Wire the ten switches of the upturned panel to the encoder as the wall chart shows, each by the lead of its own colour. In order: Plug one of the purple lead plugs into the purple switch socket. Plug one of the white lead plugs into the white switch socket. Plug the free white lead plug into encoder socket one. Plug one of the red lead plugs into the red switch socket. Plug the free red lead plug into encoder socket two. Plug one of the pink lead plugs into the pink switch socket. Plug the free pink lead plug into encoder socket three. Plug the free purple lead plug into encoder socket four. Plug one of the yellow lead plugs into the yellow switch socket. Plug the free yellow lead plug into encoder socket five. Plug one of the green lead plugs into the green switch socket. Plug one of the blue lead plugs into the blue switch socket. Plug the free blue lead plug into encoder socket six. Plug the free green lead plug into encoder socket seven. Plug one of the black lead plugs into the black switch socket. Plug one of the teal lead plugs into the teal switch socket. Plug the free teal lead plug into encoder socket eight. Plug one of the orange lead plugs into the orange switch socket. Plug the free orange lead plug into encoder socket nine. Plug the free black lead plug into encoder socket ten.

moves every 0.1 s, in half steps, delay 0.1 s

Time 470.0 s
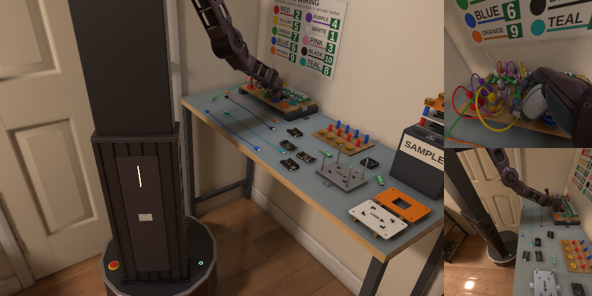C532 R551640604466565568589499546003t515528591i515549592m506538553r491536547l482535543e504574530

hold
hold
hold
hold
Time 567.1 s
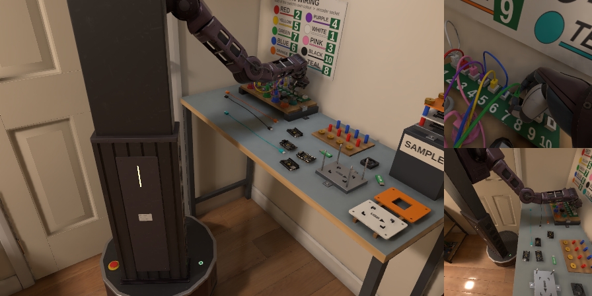C532 R582645611475591532577499564003t516528591i515549592m506538552r491536546l481535543e523600541

R497514498513514509500
R496510499503508502500
R494508501492502497500
hold
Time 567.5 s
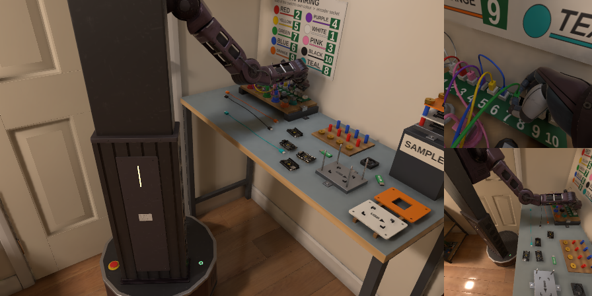C532 R582646611472586542581498558003t516528591i516549592m506538552r491536546l481535543e521602541

hold
hold
R497504500t501514492i503486491
R497500500500500500500t500499500i500499500
Rt500498500i500502500
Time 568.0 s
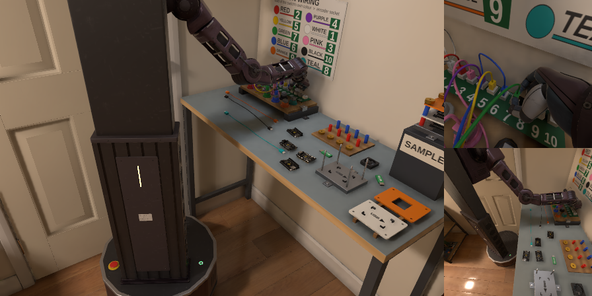C532 R582646611473588539581499559003t516527591i515548592m506538552r491536546l481535543e521602541

Rt500496500i500505500
Ri500504500
R498498499
R502494494t500501500i500502500m500499504r500500501l500500501
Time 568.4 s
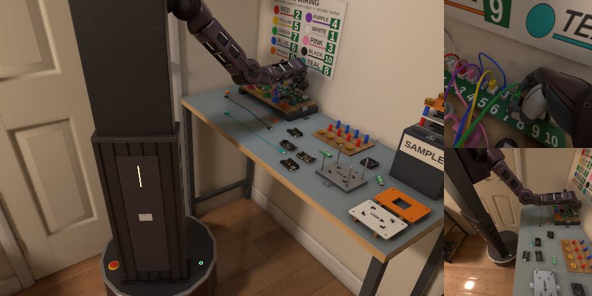C532 R582646611473588539581499558009t516524591i515553592m506538552r491536546l481535543e521602541

R508488486t499500500i499502500m500499505r500498505l501499504
R515480476m500500505r501497505l501499503
R519474467t499498500i499503500m500500505r501498505l501499505
R518472454500506493500m500500505r500500503
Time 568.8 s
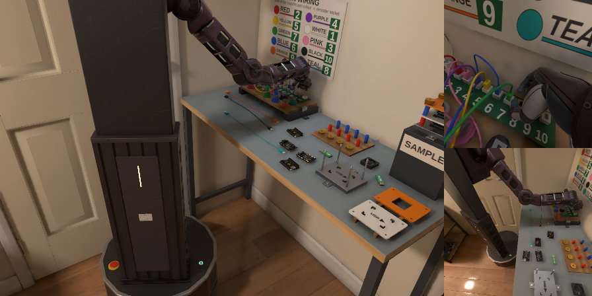C532 R584644608473588539581498558009t515524591i514555592m506537557r492534551l482534546e522601539

R513474443499516484500r500500503l500499503
R508480423495524477500l500499502
R505484406491528471500r500500502l500500501
R504488387483528468500i500500499m500500501
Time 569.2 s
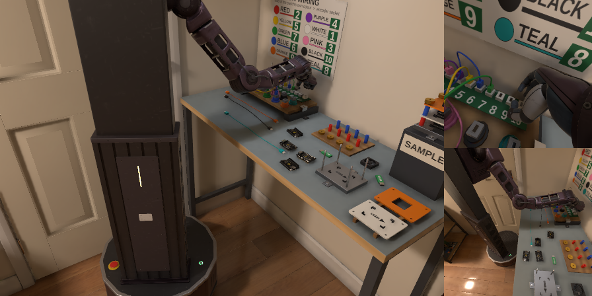C532 R588639595488591540587490549012t515522591i514557592m506537562r492534554l482533549e519604529

R499490380473522469500e445524432
R492492387462510471500
R484494405455498478500
R478498428451488483500
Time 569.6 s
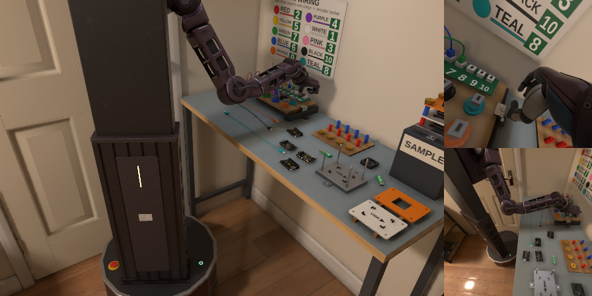C532 R588637571512597521589480542012t515522591i514557591m506537562r492534555l482533550e509609514

R471500440450482484500
R463502452450480484500
R452504457449482481500
R439508462451484480500
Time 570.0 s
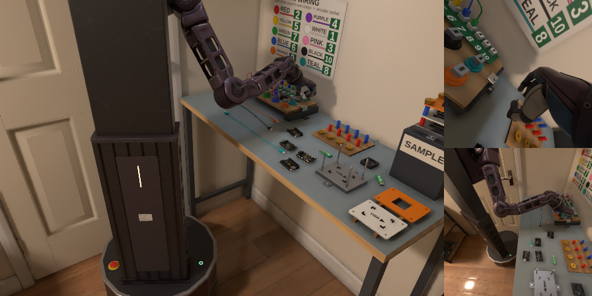C532 R582637558523597489581487557012t515522591i514557591m506537562r492534555l482533550e506606503

R427512465452488478500
R414520466453492477500
R407526469456498476500
R410534475460500477500
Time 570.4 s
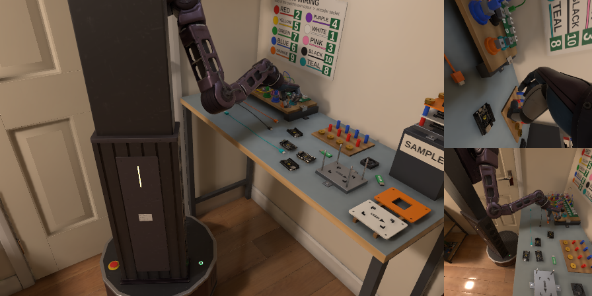C532 R568640549540583461575495566012t515522591i514557591m506537562r492534555l482533550e497607496

R419542482465502480500
R438548491474502484500
R455552495481502489500e459512510
R472548498490502493500e488504504
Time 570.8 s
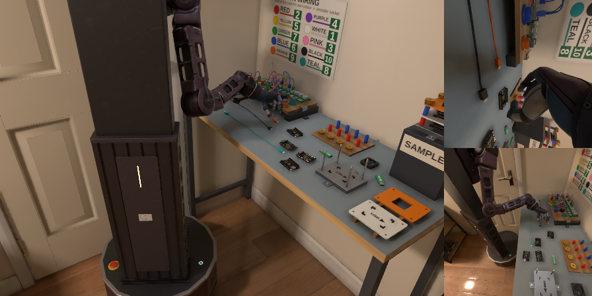C532 R553648545549567445575499566012t515522591i514557591m506537562r492534555l482533550e481611496

R487542498e510498497
R494526498e513496495
hold
hold
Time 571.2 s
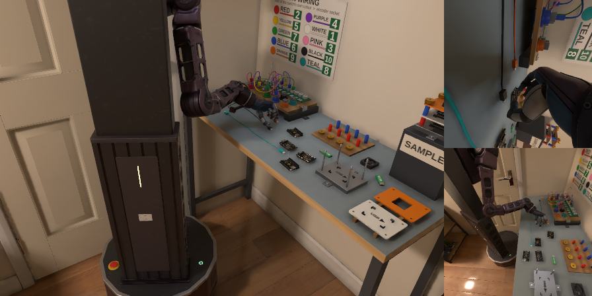C532 R551655545550565442576500565012t515522591i514557591m506537562r492534555l482533550e480612496

R499498502
hold
hold
hold
R499500502
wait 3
R498514499497500500500
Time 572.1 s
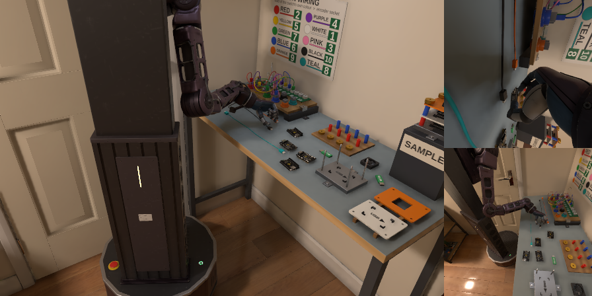C532 R551655545550565442576500565012t515522591i514557591m506537562r492534555l482533550e480612496

R498528499
R497532500
R497524500
R497516500
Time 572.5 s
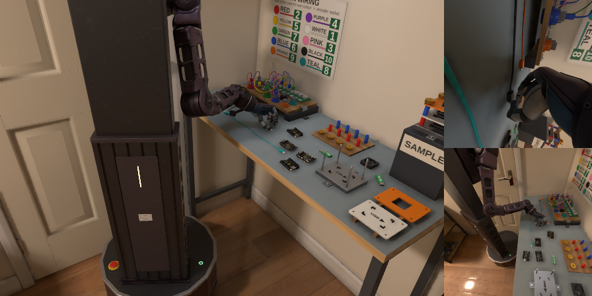C532 R551659544550564442576501565012t514522590i514557591m506537562r492534555l482533550e480612498

R499514502t503504501i500495500
hold
R500510500
Ri501495500
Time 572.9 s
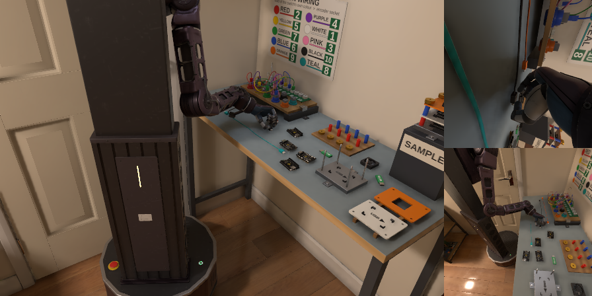C532 R551661544550564442576501565008t509524589i515554592m506537562r492534555l482533550e480613498

Ri501495500
Rt506502502
Rt506497502i500495500
Ri500495500
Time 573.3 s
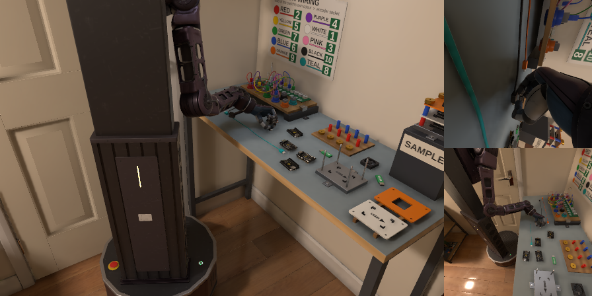C532 R551661544550564442576501565004t508526589i516548592m506537562r492534555l482533550e480613498

hold
Rt506503501i501497498
Rt507510498i502492494m500500497r500500498l501500499
Rt507516494i503486489l501500498
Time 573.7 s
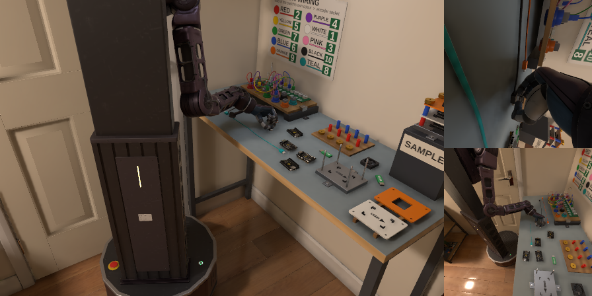C532 R551661544550564442576501565003t509525589i516545592m506537562r492534555l482533550e480613498

Rt507516493i503485488r500500497
Rt507513495i503485490m500500497l500500498
Rt506511497r500500498l500500498
R496506499t507512496i503487492m500500497r500500498
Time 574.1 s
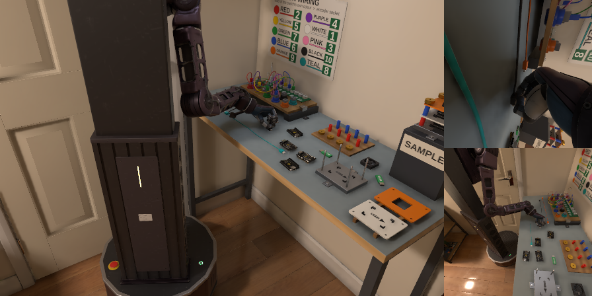C532 R551661544550564442576500565000t510534586i517541588m506537559r492534552l482533548e480613498

Rt507513495i503488492m500500497r500500498l500500498
Rt506510497i501493496r500500498
Rt506507498i501496498m500500499
Rt505498502i499507503m500500502r500500501l501500501
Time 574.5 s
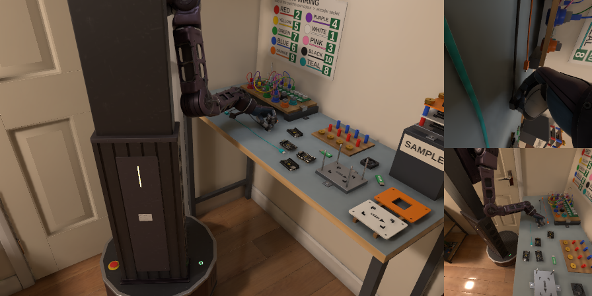C532 R551662544550564442576501565000t510539586i518533586m506537555r492534550l482533545e480613498

Rt504487505i497519506m500498504r500500503l500500503
Rt502484504i497522505m500500506
Rm499500505
Rt504488503i498512502r500500502l500500501
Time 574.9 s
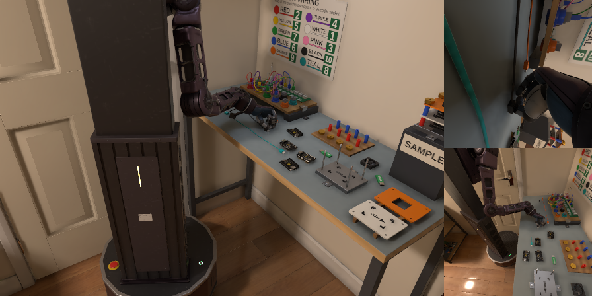C532 R551661544550564442576501565000t510530589i516550591m506536560r492534552l482533548e480613498

Rt505491502i499504500l500500501
Rt507493502m500500501r500500502l500500501
R497500498t508494502r500500502l500500501
R497492498t509494502
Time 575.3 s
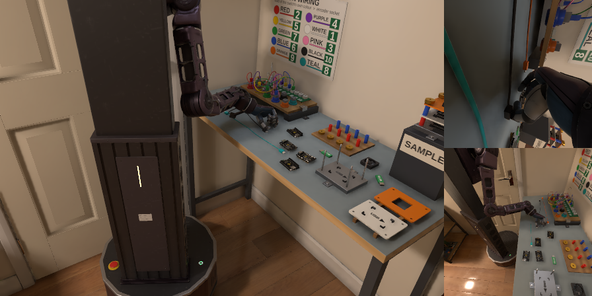C532 R551661545550564442576501565010t510523589i514557591m505536562r492534554l482533549e480613498

R496486499l501500501
R497480500t507497501
R497476500t503500500
R499476502t498503499
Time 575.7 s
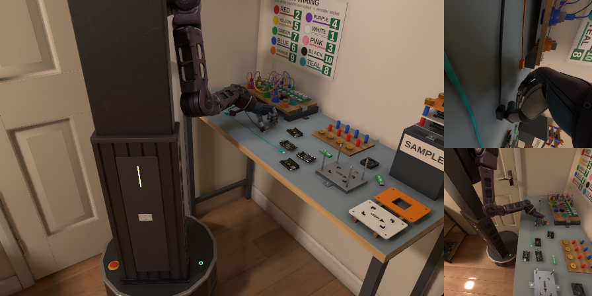C532 R551658544550564442576501565016t519518591i514557591m505536563r492534556l482533550e480612497

R499482502t495504499
hold
hold
hold
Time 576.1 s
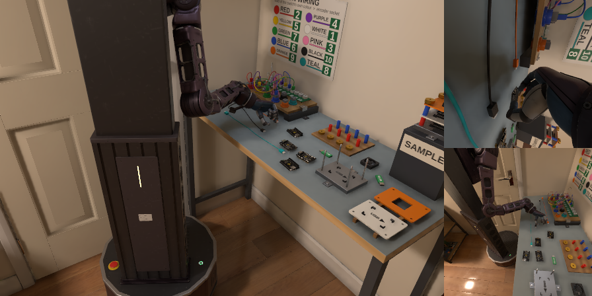C532 R551655544550564442576501565012t515522590i514557591m505536563r492534556l483533550e480612496

R492504511501500498500
R488510521
R487514525
R489514522
R494518513
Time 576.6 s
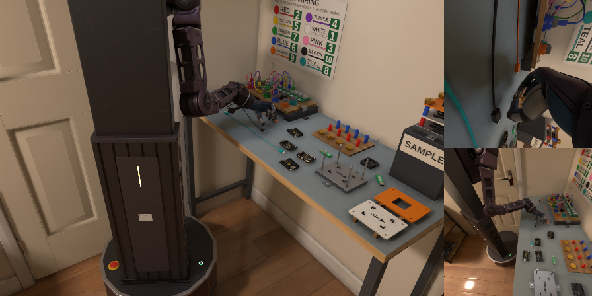C532 R549657547550564442576500565012t515522590i514557591m505536563r492534556l483533550e479613499

R497520505
R501516491
R504506483
R508500479
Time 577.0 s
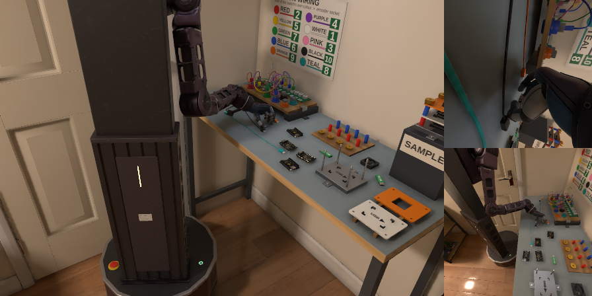C532 R549661548550564442576500565012t515522590i514557591m505536563r492534556l483533550e479614501

R508500479
R505502486e515490486
R501506496e520492489
Re521494495
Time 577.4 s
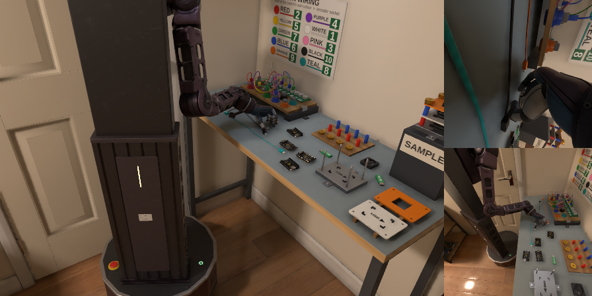C532 R551661544550564442576500565012t514522590i514557591m505536563r492534556l483533550e480612498

R499504502
Re512496496
Ri500499500
Rt501506498i501493498m500500498r500500498l500500499
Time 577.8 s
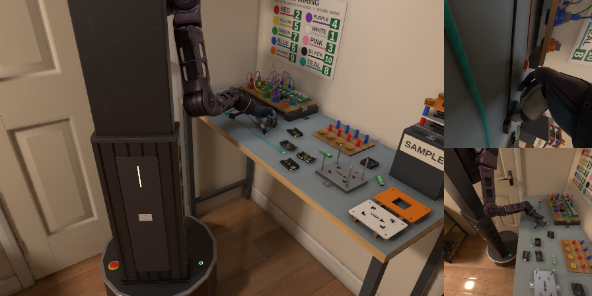C532 R551662544550564442576500565012t514522590i514557591m505536563r492534556l483533550e483611497

Rt502512496i502488495m500500497l500500498
Rt502517492i503483491r500500497
Rt502515494i503486493m500500497l500500498
Rt501508497i500493498m500500497r500500498l500500498
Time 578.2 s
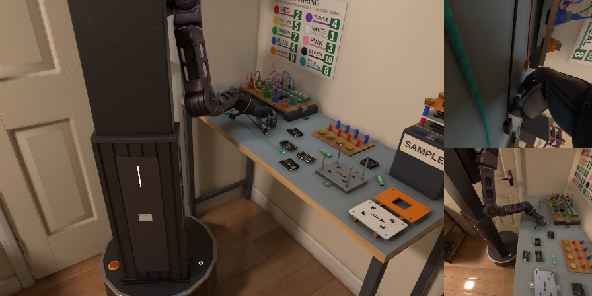C532 R551662544550564442576500565000t515532587i517546587m505536560r492534554l482533548e483611496

Rt501507498i499494499r500500498
Rt502510496i502491497m500500497r500500498l500500498
Rt502511494i502489495r500500498
Rt500500503i500499504m500500506r500500504l500499504
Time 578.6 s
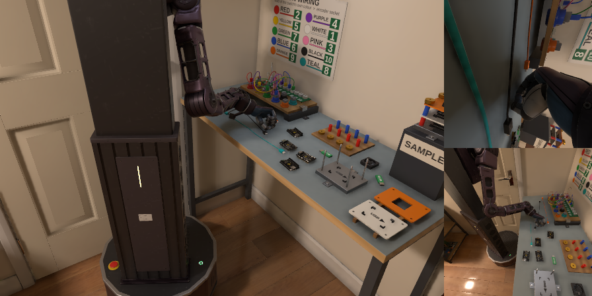C532 R551662544550564442576500565000t515535587i516544588m505536557r492533551l482533546e483611496

Rt500487504i498513503r499501504
Rt500487503l500500504
Ri497515502r500500502
Rt501493500i498510501
